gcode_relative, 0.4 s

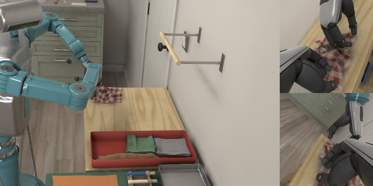R 465 108 32, 0 0 -100, 11 99 0, 24, tips 15 28 124, 21 66 125, 4 66 125. L 470 227 35, 0 0 -100, -88 47 0, 25, tips 15 -27 124, 21 -67 125, 4 -67 125. Base. Camera 376 -1736 1019, 16 87 -46, 99 -15 8

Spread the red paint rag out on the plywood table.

T1 G91 G1 X11.0 Y-0.1 Z-5.3 A0.0 B0.0 C0.0 S24.1
T2 G91 G1 X0.5 Y0.1 Z-4.0 A0.0 B0.0 C0.0 S25.3
